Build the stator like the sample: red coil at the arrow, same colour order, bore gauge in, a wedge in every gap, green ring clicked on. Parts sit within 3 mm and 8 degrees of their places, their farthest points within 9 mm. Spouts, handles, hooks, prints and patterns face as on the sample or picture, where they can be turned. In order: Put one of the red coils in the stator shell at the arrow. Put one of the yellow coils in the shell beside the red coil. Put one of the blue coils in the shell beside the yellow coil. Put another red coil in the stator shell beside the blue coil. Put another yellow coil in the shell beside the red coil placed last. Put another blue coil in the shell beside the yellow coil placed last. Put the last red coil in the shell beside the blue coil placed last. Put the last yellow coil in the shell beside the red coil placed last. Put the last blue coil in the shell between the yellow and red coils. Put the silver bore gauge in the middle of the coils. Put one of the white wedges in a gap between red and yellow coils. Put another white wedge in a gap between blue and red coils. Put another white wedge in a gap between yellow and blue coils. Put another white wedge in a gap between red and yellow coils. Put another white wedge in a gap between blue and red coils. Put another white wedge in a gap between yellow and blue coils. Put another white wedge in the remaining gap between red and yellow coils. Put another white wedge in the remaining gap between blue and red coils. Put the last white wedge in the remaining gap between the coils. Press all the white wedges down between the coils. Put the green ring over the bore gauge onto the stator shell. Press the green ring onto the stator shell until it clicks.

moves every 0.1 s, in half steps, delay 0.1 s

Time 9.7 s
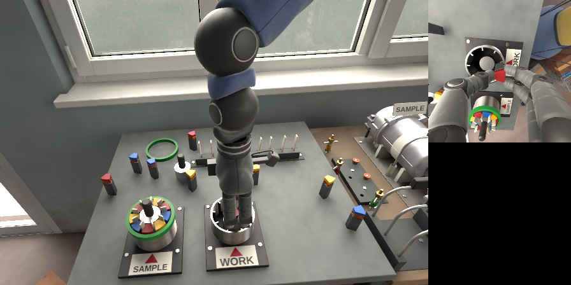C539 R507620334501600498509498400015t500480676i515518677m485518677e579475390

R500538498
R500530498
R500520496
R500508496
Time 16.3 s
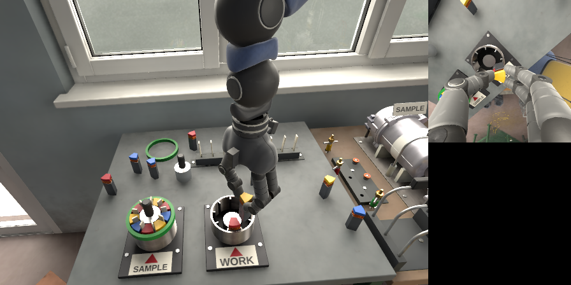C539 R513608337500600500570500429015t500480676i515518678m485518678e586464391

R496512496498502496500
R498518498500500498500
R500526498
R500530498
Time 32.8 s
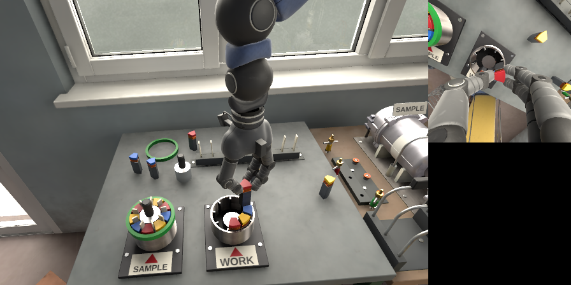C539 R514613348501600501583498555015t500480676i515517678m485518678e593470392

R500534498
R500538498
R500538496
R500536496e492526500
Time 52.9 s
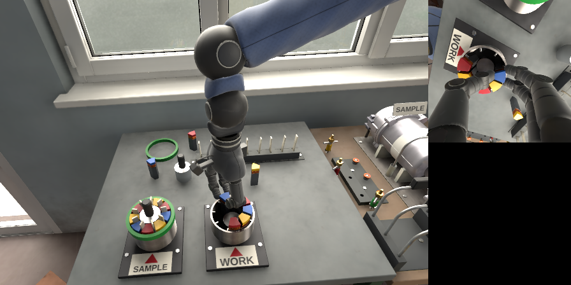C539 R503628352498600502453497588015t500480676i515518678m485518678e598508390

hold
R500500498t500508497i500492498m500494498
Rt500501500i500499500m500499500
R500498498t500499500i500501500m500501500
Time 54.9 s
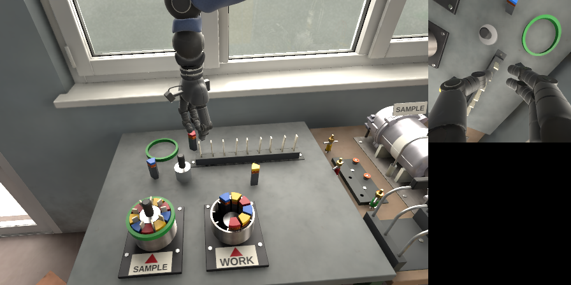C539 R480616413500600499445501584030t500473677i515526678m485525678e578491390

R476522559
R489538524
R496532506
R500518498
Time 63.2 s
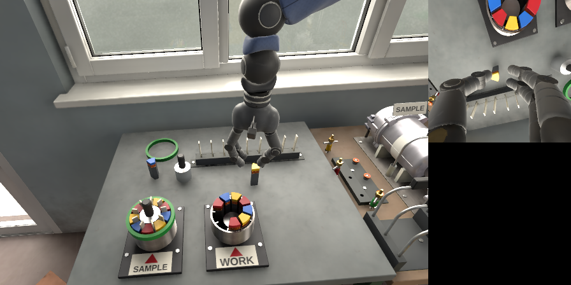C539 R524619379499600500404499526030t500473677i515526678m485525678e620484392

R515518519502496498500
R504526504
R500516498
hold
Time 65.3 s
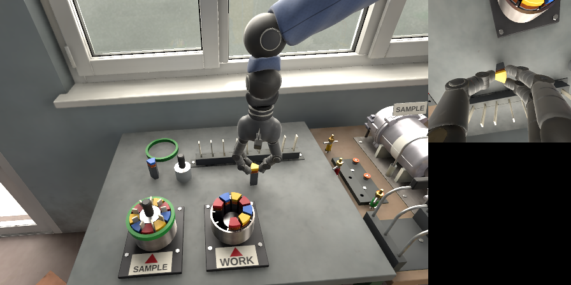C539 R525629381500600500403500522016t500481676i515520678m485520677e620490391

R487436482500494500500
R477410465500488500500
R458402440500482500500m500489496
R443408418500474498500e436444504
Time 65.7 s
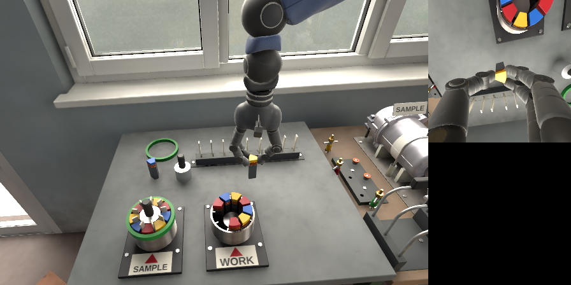C539 R520613374499600500401499514015t500481676i515520678m485519678e618482392

R432432404500468498500e416450505
R428454399500466500500e408474501
R430478399500466498500e400494500
R436494406500470498500e400506496
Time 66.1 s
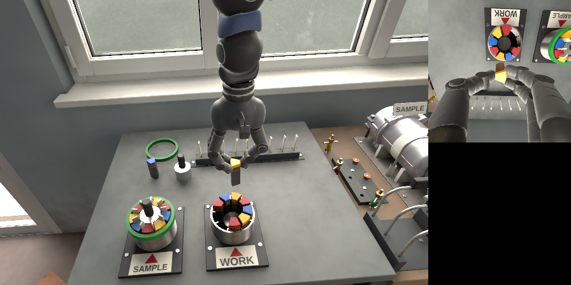C539 R506603353500600501401500489015t500481676i515520678m485519678e597475392

R449500424498476500500e420506493
R464506445498482500500e450510496
R481516471500490502500e474518497
R493522486e494522500
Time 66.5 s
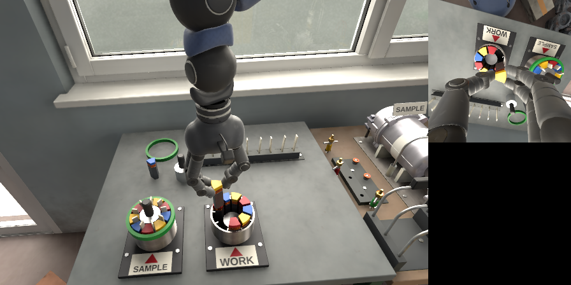C539 R498606341500600500403500476015t500481676i515520678m485519678e583477391

R498510496e500510500
R500502498
hold
R500496496
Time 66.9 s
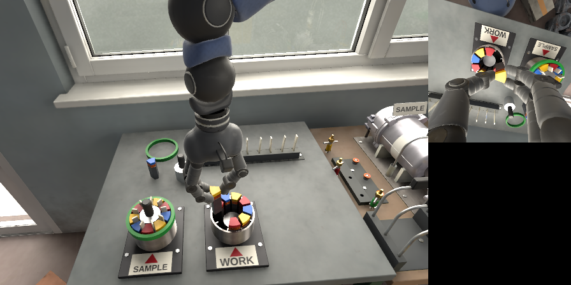C539 R497608341500600500403500476015t500481676i515520678m485519678e582478391

hold
hold
R502500498498498502500
R504506498498496506500
R504512498
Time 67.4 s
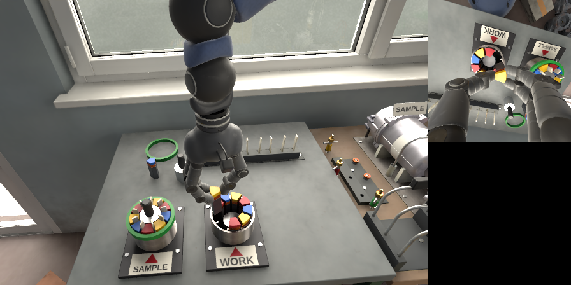C539 R498608341498600499403498475015t500481676i515520678m485519678e585479392

R504518498
R500526498500500502500
R498530496
R498534496
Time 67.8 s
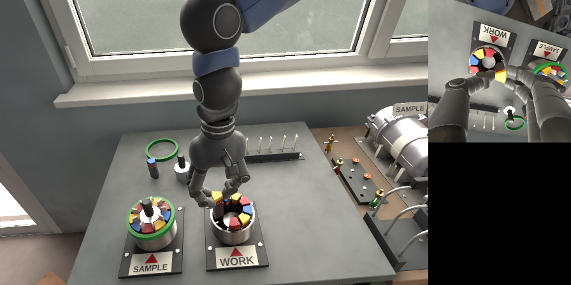C539 R498614341496600499404496474015t500481676i515520678m485519678e586484392

R500538498e496524498
R500540498
R500536496
R500528496
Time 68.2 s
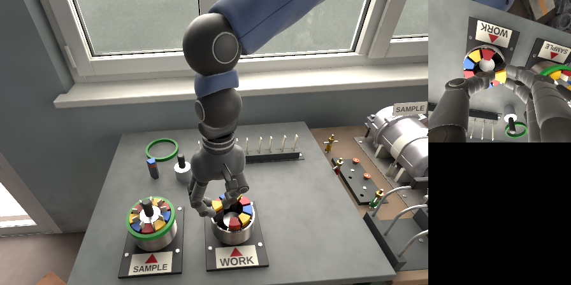C539 R498623341496600499404496474015t500481676i515520678m485519678e584490391

R500518498
R500508498
R500500498
hold
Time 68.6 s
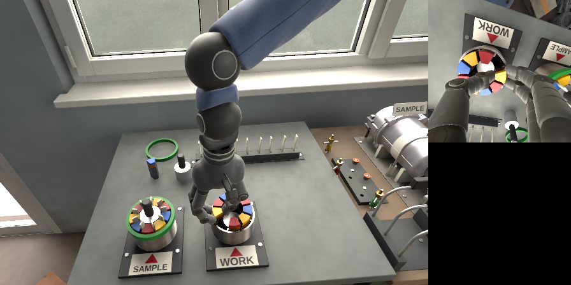C539 R498627341496600499404496474015t500481676i515520678m485519678e584492391

hold
Rt500510497i500492498m500491497
Rt500503499i500497499m500497499
R500494498t500499500i500501500m500501500
R500490498
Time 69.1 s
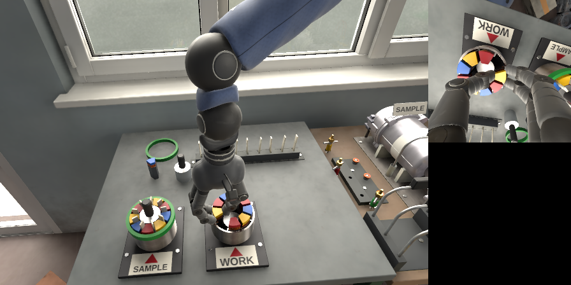C539 R498627341496600499404496474017t500480677i515520678m485520678e584492391

R500480496t500499500i500501500m500501500
R498468498t500498500i500502500m500502500
R492458504500506498500t500494500i500505500m500505500
R484458513500512498500i500504500
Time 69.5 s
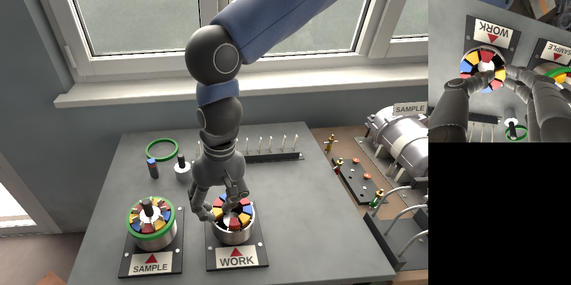C539 R498623341496600499403496474021t500478677i515522678m485522678e585489391

R463472531500526498500m500503500e488480500
R442488552500542498500e474494497
R425496569498556498500e462510493
R413498579500564498500e456518492
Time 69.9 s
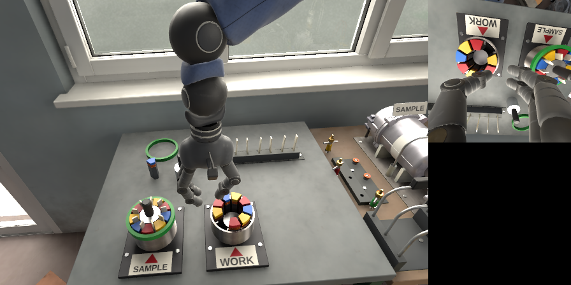C539 R488618350497600499400497499029t500473677i515525678m485525678e579487391

R409500585500568498500e450520490
R407496586500568500500e439520486
R407496586502568498500e435522482
R407494586504568500500e427522479
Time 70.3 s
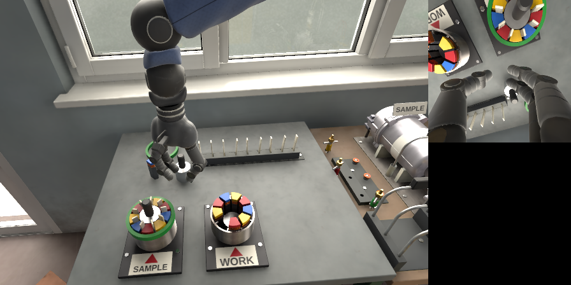C539 R469618369499600498412500548029t500473677i515525678m485525678e566490388

R413500579502566500500e427528477
R419494573504558500500
R440506554504544500500
R459512536504530500500
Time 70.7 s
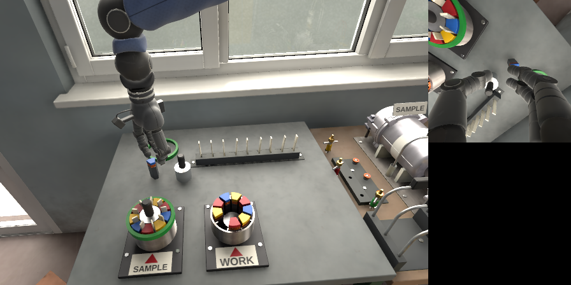C539 R450618386500600499443501582030t500473677i515525678m485525678e551495382

R481520517502516502500
R494524502502504502500
R502518498
hold
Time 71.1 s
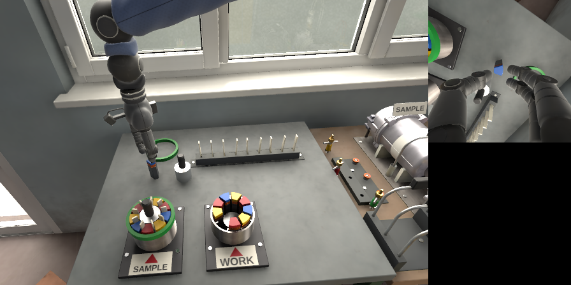C539 R447623390500600499452501588030t500473677i515525678m485525678e548499381

hold
hold
R500508494
R502518492t500505500i500496500m500495500
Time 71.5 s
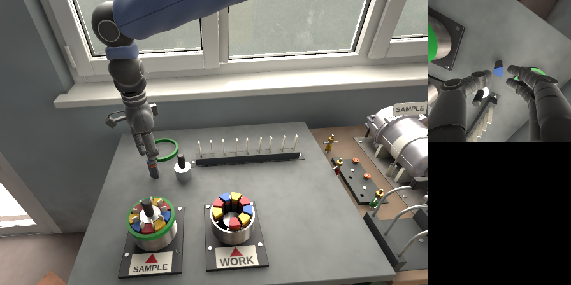C539 R447624390500600500451500587030t500473677i515525678m485525678e548500381

R502524492i500495500
R500522496t500505500m500495500e490512494
R500518496t500505500i500495500m500495500
R500508498t500501500i500495500m500495500
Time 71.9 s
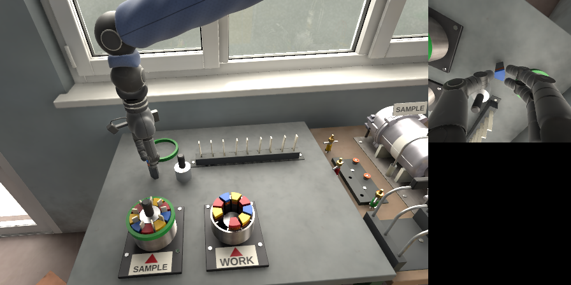C539 R447629389500600500451500587020t500478677i515521678m485521678e548502380

R500502498t500499500i500499500m500499500
Rt500506498i500497499m500496499
Rt500513495i500494497m500493497
Rt500517493i500490496m500490495
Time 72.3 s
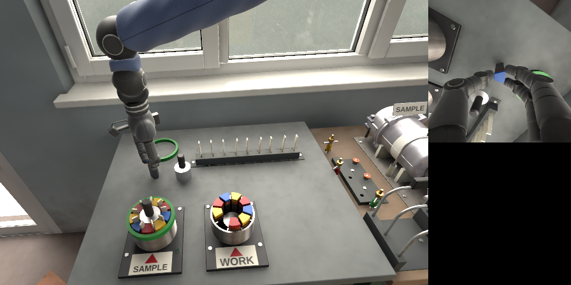C539 R447630389500600500451500587017t500479677i515519678m485519678e548503380

R500494496t500515494m500489496
R500480496i500489497
R502462494502498500500i500489496
R511432486502486500500m500488496
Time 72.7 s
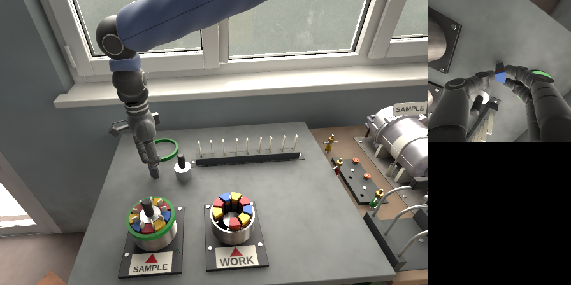C539 R447628389500600500451500587015t500481676i515519678m485519678e549501381

R525404473500472500500
R544396454498454498500e541428522
R558408438498438498500e549426520
R567434429500428498500e553442520
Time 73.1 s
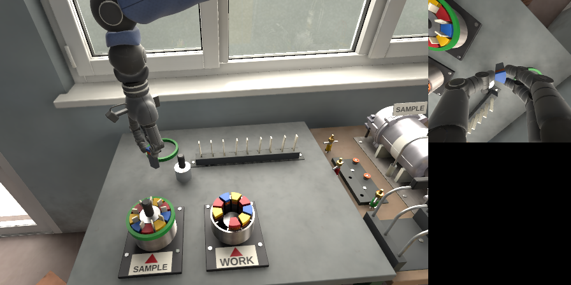C539 R454610382500600501430499571015t500481676i515519678m485519678e559486386

R571458427500422498500e549448514
R575488423498420498500e538440509
R571492425498422498500e530442505
R573496425498422498500e532462505
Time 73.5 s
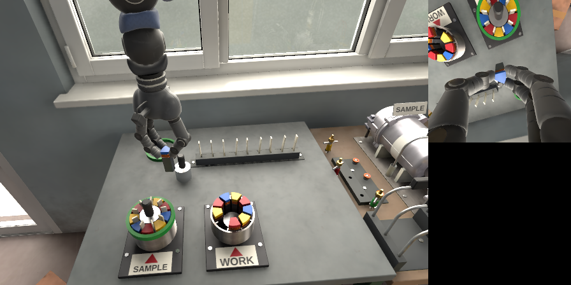C539 R470603367499600501402499521015t500481676i515519678m485519678e569473388

R573498423498420498500e540490509
R575496423498420498500e540500509
R573496423498422498500e536496507
R569496427498424498500e526488503
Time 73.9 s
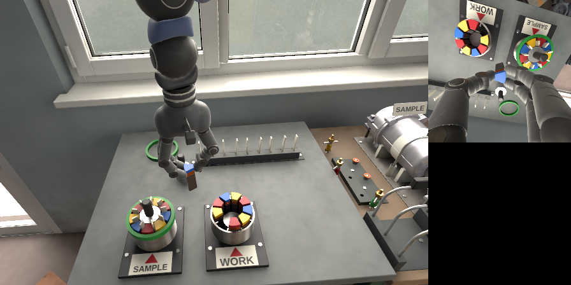C539 R484603352499600501405499469015t500481676i515519678m485519678e575471390

R565498430498428498500e524490503
R552500442498442498500e516494501
R538506459500458498500
R521514477500476498500
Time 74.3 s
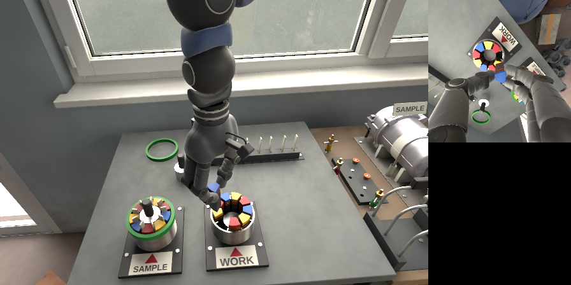C539 R499604337499600500436500423015t500481676i515519678m485519678e580469390

R508522490
R502516496498498498500
hold
hold
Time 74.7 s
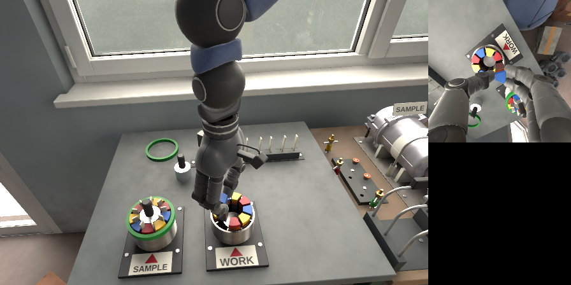C539 R501608336500600500442500419015t500481676i515519678m485519678e579471390

hold
hold
R500504500498500502500
R502514500496500504500
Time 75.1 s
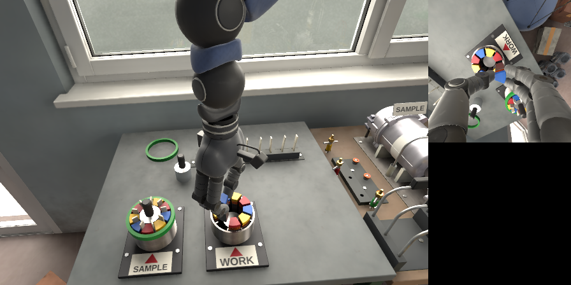C539 R501608336500600499442500419015t500481676i515519678m485519678e580472390

R502520500496500504500
R500520500e510518504
R500524498e502518502
R498530496e496524500
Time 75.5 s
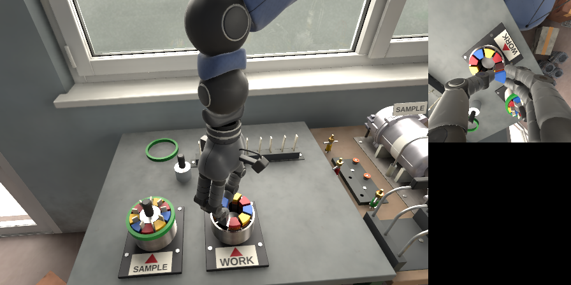C539 R501613336498600497442497419015t500481676i515519678m485519678e582476391

R500538496e498534500
R498536498e500530502
R502540498e502530502
R500536498
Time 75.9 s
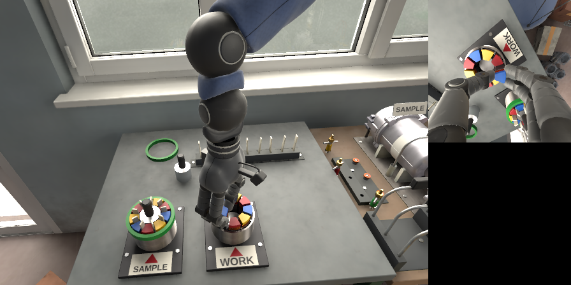C539 R501622336498600497442497419015t500481676i515519678m485519678e581482391

R500532498
R498518498
hold
R500500498
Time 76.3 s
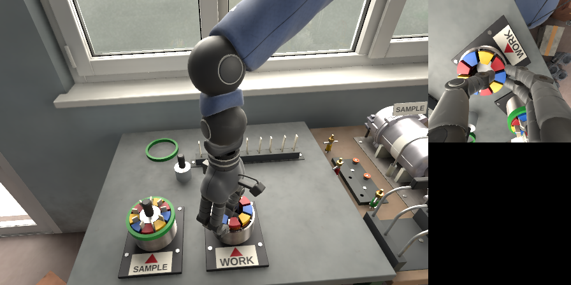C539 R501628336498600497442497419015t500481676i515519678m485518678e580486391

hold
hold
R500502498t500507498i500494498m500494498
R500500498t500499500i500499500m500499500
Rt500498500i500502500m500501500
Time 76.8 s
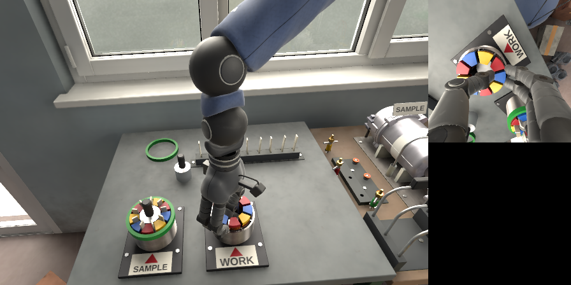C539 R501628336498600497442496419016t500480676i515519678m485519678e580486391

R500496498t500500499i500501500
R500482498t500500499i500502500m500502500
R498464498t500498500i500503500m500503500
R494438504t500494500i500505500m500506500
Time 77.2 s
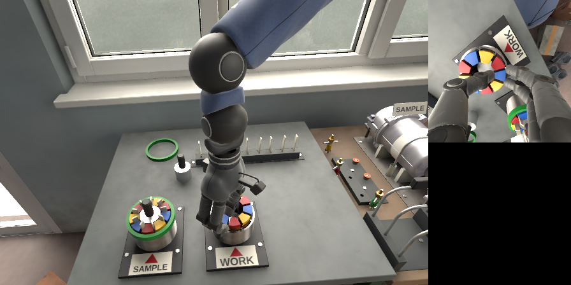C539 R501624336498600497442496419020t500478676i515521678m485521678e581484391

R487422519e512440502
R472436545m500503500
R455458574502500498500
R444480598e488484496
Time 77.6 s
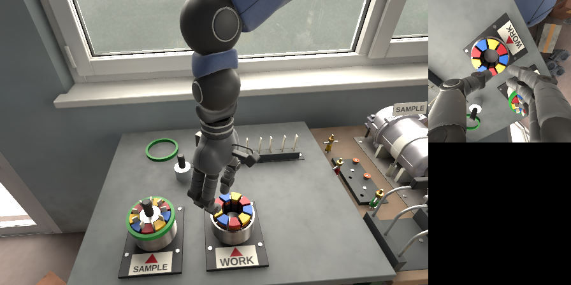C539 R496612346498600498442497419030t500473676i515525678m485525678e582474391

R436492610t500500501e478490495
R434498613502500500500e472494495
R436496612504500500500e464498493
R438496608e458502492
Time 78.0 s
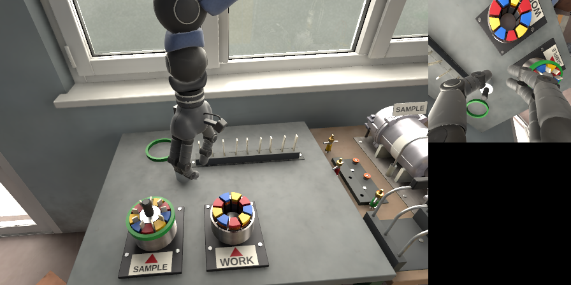C539 R481611371499600498442498419030t500473677i515526678m485525678e576472390

R444496598504500500500
R457502576
R470510551504500500500
R485522525
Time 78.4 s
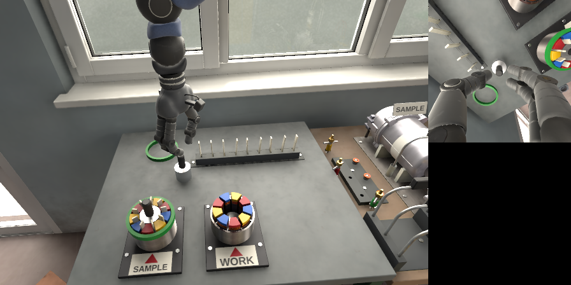C539 R472612389500600499442499419030t500473677i515526678m485525678e568473388

R494526506
R500518498
hold
hold
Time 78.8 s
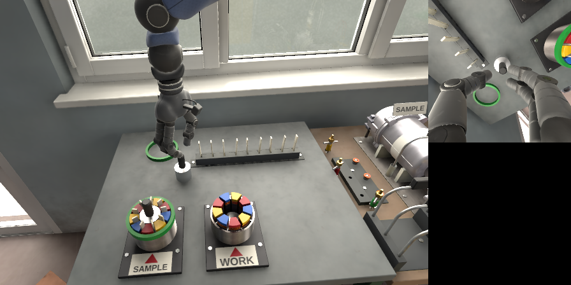C539 R471616390500600500442500419030t500473677i515526678m485525678e566476388

hold
hold
R500506496
R500514494
R500524494e490516498
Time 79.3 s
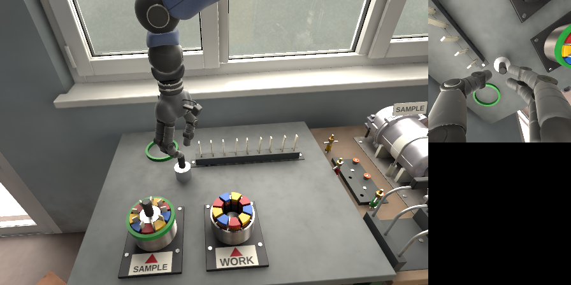C539 R471618390500600500442500419030t500473677i515526678m485525678e566477388

R498528494t500505500i500496500m500496500
R500530494t500506500i500495500m500495500
R500530496t500506500
R500522498t500506500i500495500m500495500
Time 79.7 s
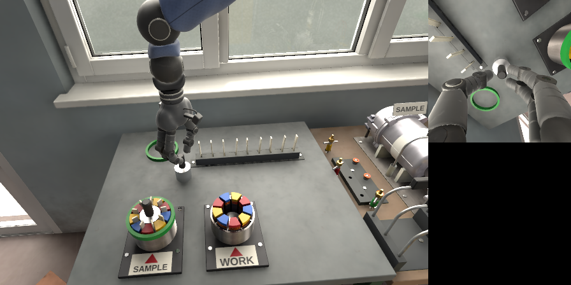C539 R471624389500600500442500419022t500477677i515522678m485522678e564481387

R500514498t500506500i500495500m500495500
R500506496t500506500i500495500m500495500
Rt500506500i500501500m500495500
Rt500502499i500499500m500499500
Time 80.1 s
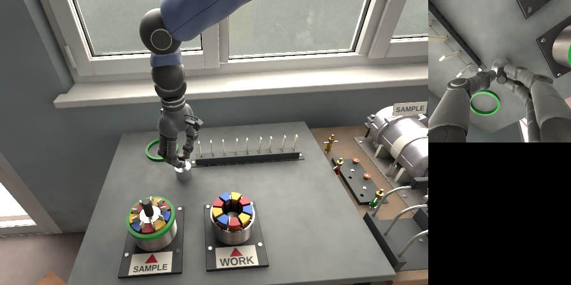C539 R471628389500600500442500419011t500483677i515517678m485517678e564483387

Rt500508496i500494498m500495498
Rt500514493i500487495m500489495
Rt500516493i500487495m500487495
R498494498t500516493m500487495
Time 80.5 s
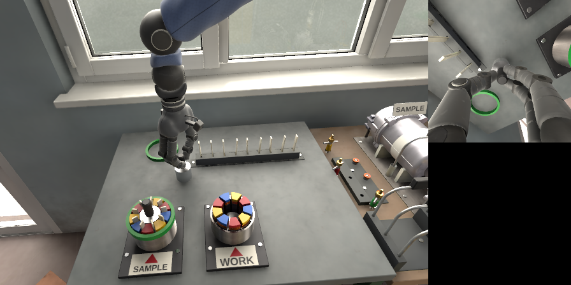C539 R471628389500600500442500419008t500485676i515516677m485516678e564483387

R498482498
R500466496
R509442486
R521418473e530448507
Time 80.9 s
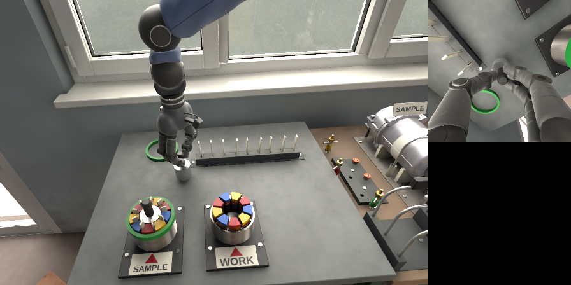C539 R471623389500600500442500419007t500486676i515516677m485516678e566479388

R536404453t500517492i500487495m500485494e540438507
R551408430e554444508
R567428415e560458508
R573450407e554472506
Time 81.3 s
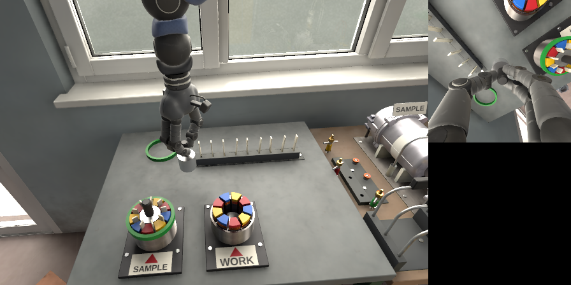C539 R480605377499600501442500419007t500486676i515515677m485516678e578466390

R574476403e550488506
R574490403e546498506
R573498407e538506505
R567498413e534508505
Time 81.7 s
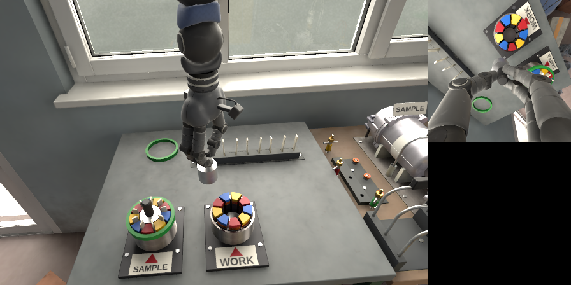C539 R497600358499600501442500419007t500486676i515515677m485516678e588464391

R552504432e522512503
R536508453e512514502
R519518473e504518502
R508522488
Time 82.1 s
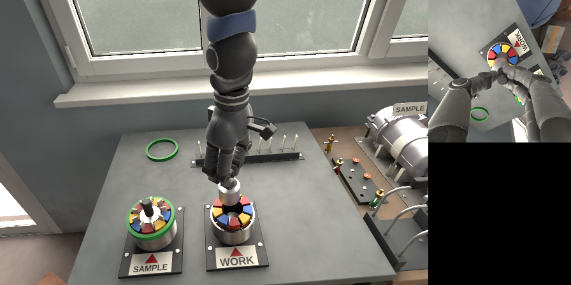C539 R507602345499600501442500419007t500486676i515515677m485516678e591466391

R500514494
R500502496
hold
hold
